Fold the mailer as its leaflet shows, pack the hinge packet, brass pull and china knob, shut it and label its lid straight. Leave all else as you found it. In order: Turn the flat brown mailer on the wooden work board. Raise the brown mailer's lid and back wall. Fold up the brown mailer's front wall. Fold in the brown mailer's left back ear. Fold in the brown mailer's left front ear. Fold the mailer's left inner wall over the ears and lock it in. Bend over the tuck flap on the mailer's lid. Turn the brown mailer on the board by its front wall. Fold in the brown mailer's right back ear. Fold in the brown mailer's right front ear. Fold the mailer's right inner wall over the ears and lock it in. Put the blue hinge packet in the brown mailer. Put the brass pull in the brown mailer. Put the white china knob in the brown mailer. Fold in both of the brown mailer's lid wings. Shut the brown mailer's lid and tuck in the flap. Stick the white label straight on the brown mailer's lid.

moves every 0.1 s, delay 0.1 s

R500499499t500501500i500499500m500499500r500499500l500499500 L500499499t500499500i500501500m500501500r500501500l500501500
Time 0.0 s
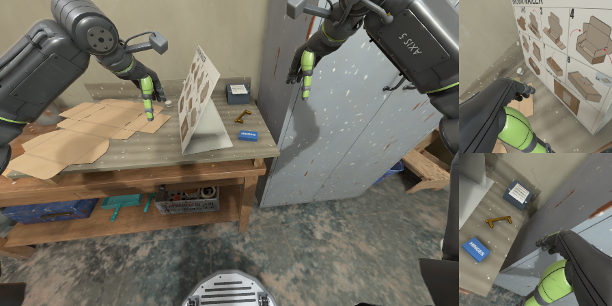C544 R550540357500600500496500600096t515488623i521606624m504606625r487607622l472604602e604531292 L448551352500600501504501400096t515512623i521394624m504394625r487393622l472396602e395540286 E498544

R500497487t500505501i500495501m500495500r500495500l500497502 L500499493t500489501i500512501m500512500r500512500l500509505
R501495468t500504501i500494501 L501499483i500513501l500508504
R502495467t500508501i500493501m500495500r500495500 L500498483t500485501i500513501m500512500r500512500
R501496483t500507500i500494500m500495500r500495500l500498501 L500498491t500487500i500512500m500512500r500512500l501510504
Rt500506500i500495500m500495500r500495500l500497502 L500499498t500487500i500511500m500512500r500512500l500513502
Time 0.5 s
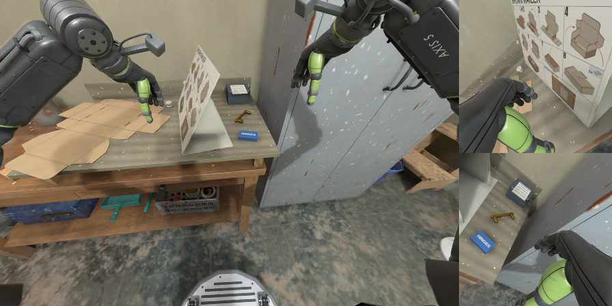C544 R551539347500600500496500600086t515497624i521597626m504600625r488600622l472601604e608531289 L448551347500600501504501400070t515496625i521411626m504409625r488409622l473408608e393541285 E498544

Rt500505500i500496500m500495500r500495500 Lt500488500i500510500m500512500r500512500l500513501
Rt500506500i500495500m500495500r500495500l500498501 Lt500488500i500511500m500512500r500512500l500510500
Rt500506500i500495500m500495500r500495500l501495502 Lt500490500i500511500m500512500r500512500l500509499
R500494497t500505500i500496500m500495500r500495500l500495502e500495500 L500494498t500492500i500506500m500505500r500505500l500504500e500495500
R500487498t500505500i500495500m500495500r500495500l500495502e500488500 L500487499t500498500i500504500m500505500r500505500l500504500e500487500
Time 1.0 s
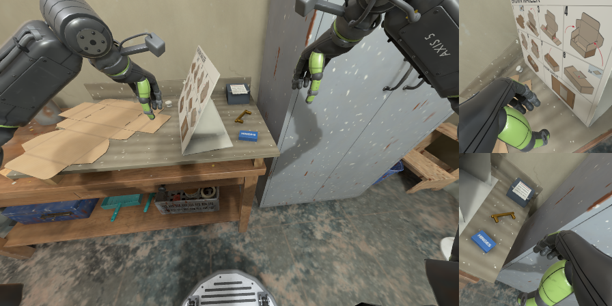C544 R551539347500600500496500600071t515505624i521589625m504592625r488592622l473592608e608531289 L449551347500600500504500400037t515479624i521428626m504427625r488427622l473426609e393540284 E498544

R500480499t500505500i500495500m500495500r500495500l500494501e500481500 L500479499t500501500m500501500e500481500
R500475500t500505500i500495500m500495500r500495500l500495500e499478501 L500474499t500495499i500505499m500503499r500502500e501478501
R500472499t500505500i500495500m500495500r500495500l500497500e498476501 L500472499t500499500i500501500m500501500e502476501
R500475499t500504500i500495500m500495500r500495500l499501499e499478500 L500476499t500493499i500503499m500502500e501478501
R500478499t500504500i500495500m500495500r500495500l499503498e499480500 L500479499t500501500i500498500m500500501e500480500
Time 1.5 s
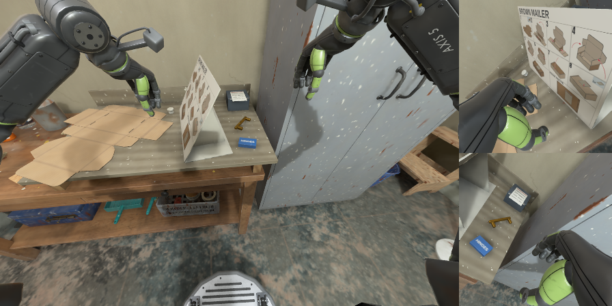C544 R551537347500600500496500600056t515512624i521582625m504584625r488584622l474582611e608530289 L448550347500600500504500400031t515476624i521431625m504430625r488429622l473427609e394539284 E498544

R500481499t500504500i500495500m500495500r500495500l499504498e500482500 L500481499e500482500
R500482499t500504500i500495500m500495500r500495500l499506498e500483500 L500481499m500499500e500482500
R500483499t500504500i500495500m500495500r500495500l499508498e500484500 L500483499e500484500
R500484498t500504500i500495500m500495500r500495500e500485501 L500484499e500485501
R500484498t500504500i500495500m500495500r500495500e501484500 L500485498e499484500
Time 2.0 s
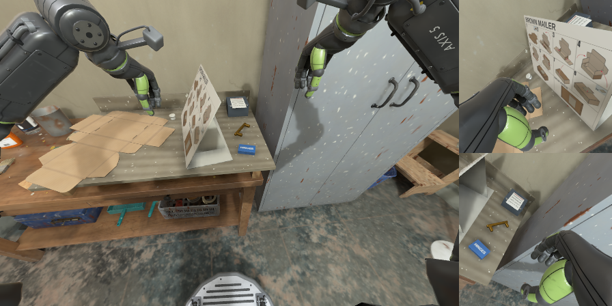C544 R551537347500600500496500600042t515517624i521574625m504576625r488576622l473588609e608530289 L448550347500600500504500400032t515477624i521430625m504429625r488429622l473427609e394539284 E498544

R500488499t500504500i500495500m500495500r500495500e502486500 L500488499e499486499
Rt500504500i500495500m500495500r500495500 L500494499
Ri500495500m500495500r500495500
Rt500503500i500495500m500495500r500495500
Rt500498500i500495500m500495500r500495500
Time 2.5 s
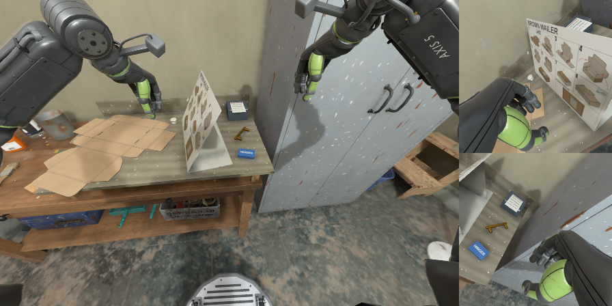C544 R551539347500600500496500600030t515522624i521566626m504569625r488569622l472590609e608531289 L449552347500600500504500400032t515477624i521430625m504429625r488429622l473427609e393540284 E498544

Ri500494500m500495500r500495500
Ri500494500m500495500r500495500
R500498499i500494500m500495500r500495500 B499502500
Ri500495500m500495500r500495500 B498507499
Rm500495500r500495500 B497513499
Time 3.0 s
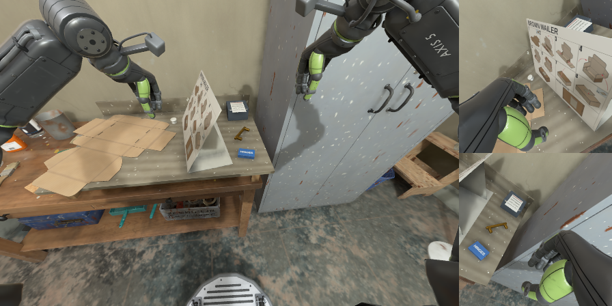C544 R551539347500600500496500600024t515520624i521558626m504561625r488561622l472590609e607531289 L448551347500600500504500400032t515477624i521430625m504429625r488429622l473427609e393540284 E498544

Rt500503500m500499500r500496500 B495519498
Rt501514497i500493497m500498498 B493525498
Rt500506500i500500499m500498500l500496500 B491531497
Rt500504500i500502500 B490536497
Rt499500502l500496500 B488541496
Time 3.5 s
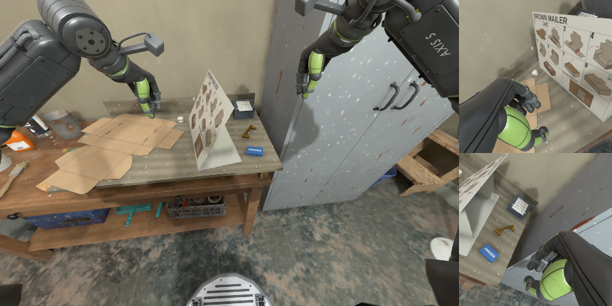C544 R550539347500600500496500600013t516528624i521555624m504557625r488557622l472586609e607531289 L448551347500600500504500400032t515477624i521430625m504429625r488429622l473427609e393540284 E498544

Rt499503501l500495500 B487545496
Rt500504500l500495500 B486550495
Rt500506500l500495500 B485554495
Rt500506500l500495500 B484558494
Rt500505500l500495500 B483560494
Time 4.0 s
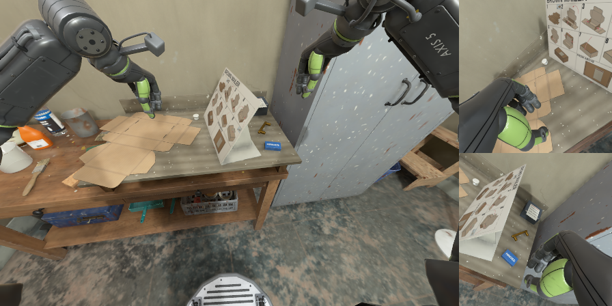C544 R551539347500600500496500600008t515534625i521556625m504557625r488557622l472579609e608531289 L448551347500600500504500400033t515477624i521430625m504429625r488429622l473427609e393540284 E498544

Rt501508498i500496499m500498499l500489500 B482563494
Rt500501500i500500501m499500500l500484500 B482566494
Rt500506498i500498499m500498499l500490500 B481568494
Rt499499501i500502501m500501501l500492500 B481568494
Ri500501500m500501500l501495500 B481568494
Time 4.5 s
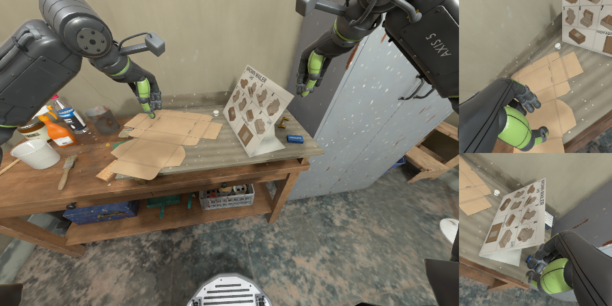C544 R551539347500600500496500600000t515540623i521555625m504555625r488557622l472563609e608531289 L449551347500600500504500400033t515477624i521430625m504429625r488429622l473427609e394540284 E498544

Rt500497501 B481568493
B481568493
Rl500499500 B481567494
B482565494
B483563494
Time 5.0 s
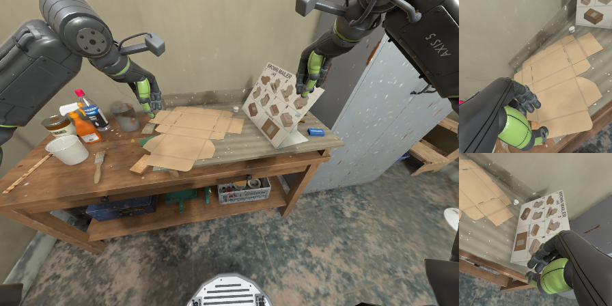C544 R551539347500600500496500600004t515537624i521556625m504557625r488557622l473559609e608531289 L449551347500600500504500400033t515477624i521430625m504429625r488429622l473427609e394540284 E498544

B483560494
B484557494
B485553495
B486549496
B488544496
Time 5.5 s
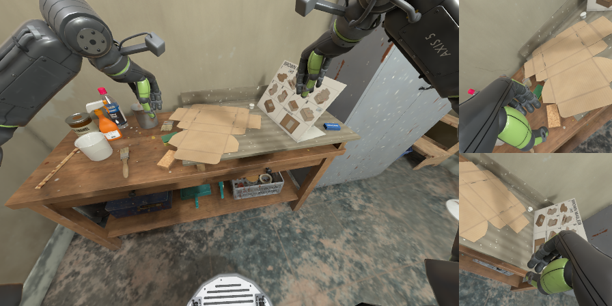C544 R551539347500600500496500600004t515537624i521556625m504557625r488557622l473559609e609531289 L449551347500600500504500400033t515477624i521430625m504429625r488429622l473427609e394540284 E498544

B489540496
B490535496
B492529497
B494523498
B495517499
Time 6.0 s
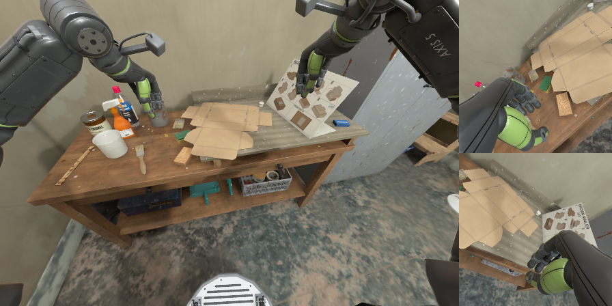C544 R551538347500600500496500600004t515537624i521556625m504557625r488557622l473559609e609531289 L449551347500600501504501400033t515477624i521430625m504429625r488429622l473427609e394540284 E498544

B496511499
B498506499
hold
hold
hold
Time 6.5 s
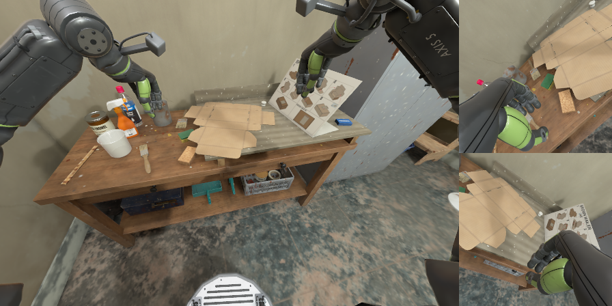C544 R551539347500600500496500600004t515537624i521556625m504557625r488557622l473559609e608531289 L449551347500600500504500400033t515477624i521430625m504429625r488429622l473427609e394540284 E498544

hold
hold
hold
hold
hold
hold
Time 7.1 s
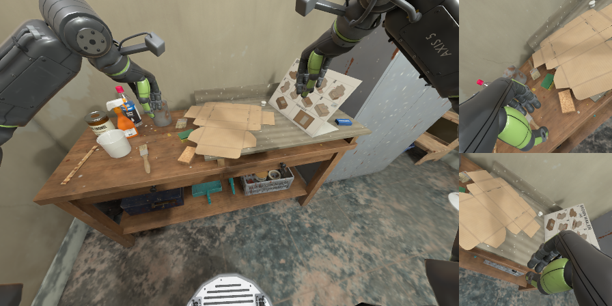C544 R551539347500600500496500600004t515537624i521556625m504557625r488557622l473559609e608531289 L449551347500600500504500400033t515477624i521430625m504429625r488429622l473427609e393540284 E498544

L502500499500501500500
L506502500500504500500
L511504501500507499500
L516507503501510499500
L521509503501513499500e503506504
L526511503502516498500e505504505
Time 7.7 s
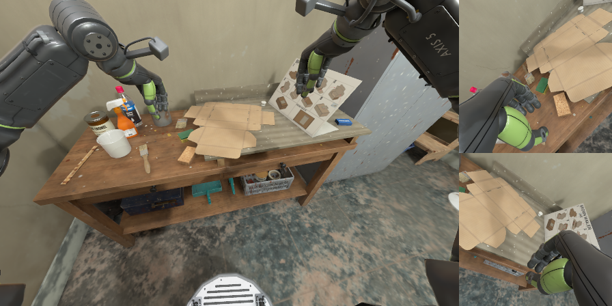C544 R551539347500600500496500600004t515537624i521556625m504557625r488557622l473559609e608531289 L454554348501600501491501400033t515477624i521430625m504429625r488429622l473427609e395542286 E498544

L531513503502519497500e506507506
L536515502503521496500e507510507
L540514501504523495500e508513508
L543515499506525493500e510515509
L547515498507526492500e508516507
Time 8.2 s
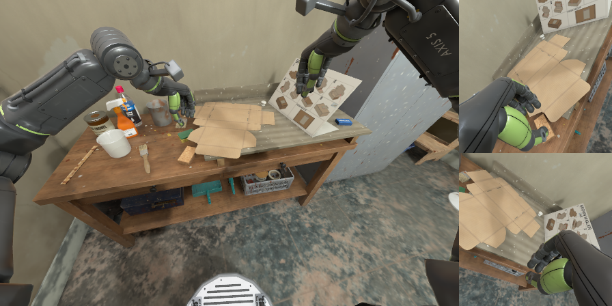C544 R551539347500600500496500600004t515537624i521556625m504557625r488557622l473559609e608531289 L474562350508600505454508412033t515477624i521430625m504429625r488429622l473427609e399548290 E498544

L550514495508526490500e512517509
L552512493510526488500e513519509
L552510491513525486500e513521508
L552507490514523484500e513522507
L551504489515520482500e513522506
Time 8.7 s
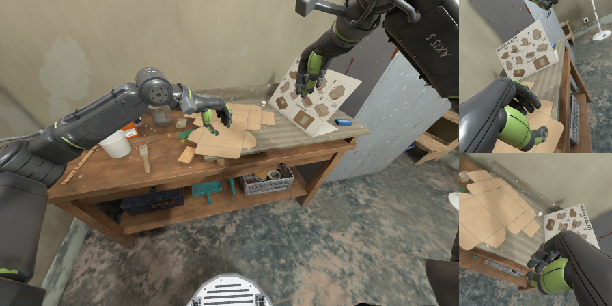C544 R551539347500600500496500600004t515537624i521556625m504557625r488557622l473559609e608531289 L503569347533594513423535447033t515477624i521430625m504429625r488429622l473427609e405558294 E498544

L549500489517517480500e514523505
L546497489518514478500e516527504
L541494491517509478500e517528503
L535493493517503477500e518528502
L529491496517498477500e518529500
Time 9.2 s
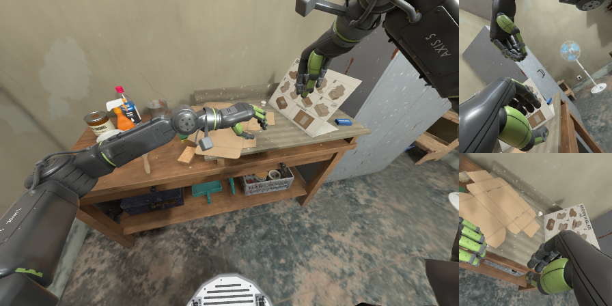C544 R551539347500600500496500600004t515537624i521556625m504557625r488557622l473559609e608531289 L529567343569567526434574484033t515477624i521430625m504429625r488429622l473427609e414571296 E498544

L523491499516494477500e518529498
L516493503514489479500e519528497
L510495506512485481500e519527496
L503499511509480483500e519526495
L498504513506477485500e520525494
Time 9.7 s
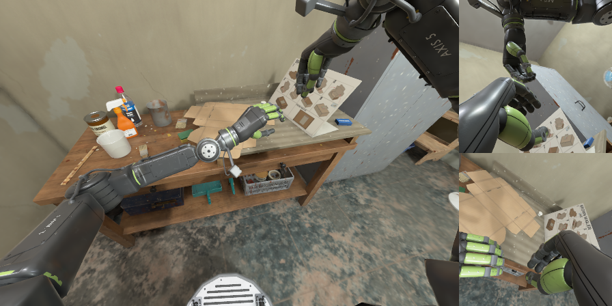C544 R551539347500600500496500600004t515537624i521556625m504557625r488557622l473559609e608531289 L540563346580527553469595498033t515477624i521430625m504429625r488429622l473427609e424586294 E498544

L493508515503475488500e519523493
L489514514500475491500e519521493
L486520513497474494500e518519493
L484524511495474497500e518517493
L482527508493475499500e517516492
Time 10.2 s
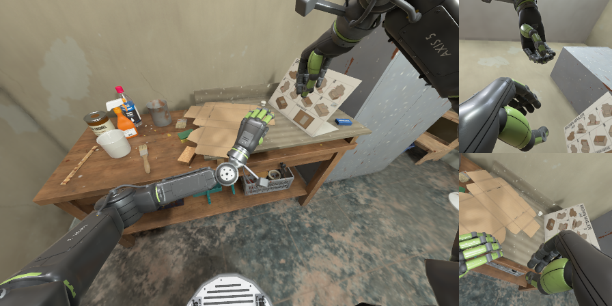C544 R551539347500600500496500600004t515537624i521556625m504557625r488557622l473559609e608531289 L534570356550515585490599489033t515477624i521430625m504429625r488429622l473427609e434597291 E498544

L482530504492476501500e517515491
L482531500491477503500e516514492
L482531497490479504500e515512492
L484530495490481505500e514511492
L485528492490483505500e513509493
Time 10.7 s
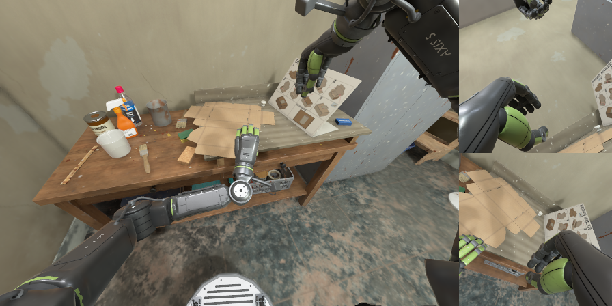C544 R551539347500600500496500600004t515537624i521556625m504557625r488557622l473559609e608531289 L523588358510531594494595469033t515477624i521430625m504429625r488429622l473427609e442604286 E498544

L486526491490485505500e511508494
L488522490491488505500e510507494
L490519490492490505500e509506495
L492516491493491504500e508504496
L494511492495493503500
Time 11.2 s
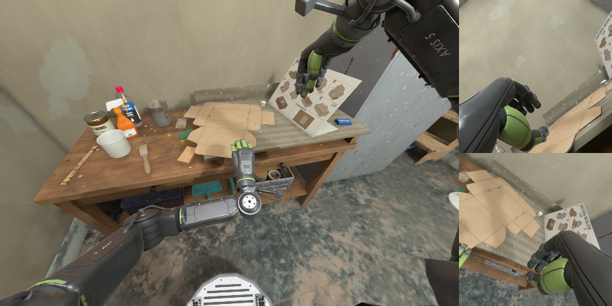C544 R551539347500600500496500600004t515537624i521556625m504557625r488557622l473559609e608531289 L516602353484546587495588453033t515477624i521430625m504429625r488429622l473427609e446608283 E498544

L496507494496496502500
L497504496498498501500
hold
hold
L500498500500500500500
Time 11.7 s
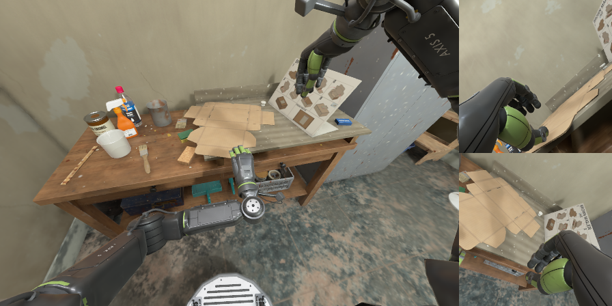C544 R550539347500600500496500600004t515537624i521556625m504557625r488557622l473559609e608531289 L514606351478550584496585448033t515477624i521430625m504429625r488429622l473427609e447609282 E498544

hold
L499502500
L497514503
L495525508t500496500i500504500m500505500r500505500l500504500
L494528511e499502498
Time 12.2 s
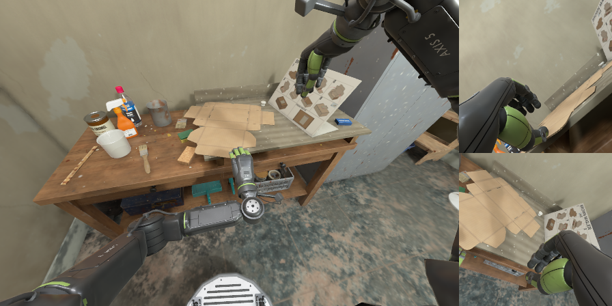C544 R551539347500600500496500600004t515537624i521556625m504557625r488557622l473559609e607531289 L513611353478550584496585448031t515476624i521430625m504430625r488430622l473428609e447610281 E498544

L495525512t500496500i500504500m500505500r500505500l500505500
L495514514t500497500i500503500m500503500
L495504515499500500500t500497499l500502500
L495499516t501487497i500507499m500504499
L495499516t500497499i500502499m500502499
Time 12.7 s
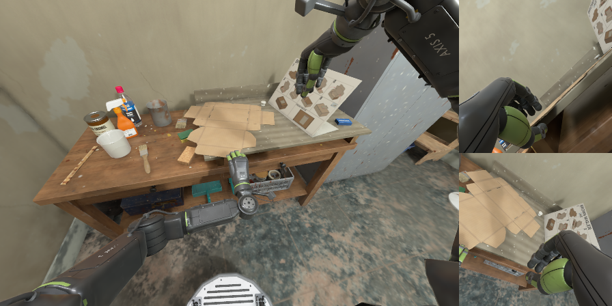C544 R551539347500600500496500600004t515537624i521556625m504557625r488557622l473559609e607531289 L511619362478551583496585447018t516469623i521436625m504436625r488435622l472433609e447609282 E498544

L494499515t501491498i500505499m500503499
L495498514t499506502i500497501m500498501
L496498508t499506502m500498501
hold
L499499499t500502501i500501500m500501500r500501500l500502500
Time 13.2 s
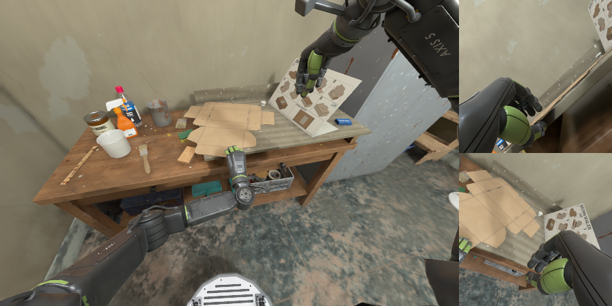C544 R551539347500600500496500600004t515537624i521556625m504557625r488557622l473559609e608531289 L509619368478551583496585447019t515470624i521436625m504436625r488435622l472433609e448607283 E498544

Lt500495500i500505500m500505500r500505500l500506500
L499498499r500505500
Lt500495500i500505500m500505500r500505500l500506500
Lt500496500i500505500m500505500r500505500l500506500
Lt500496500i500505500m500505500r500505500l500506500
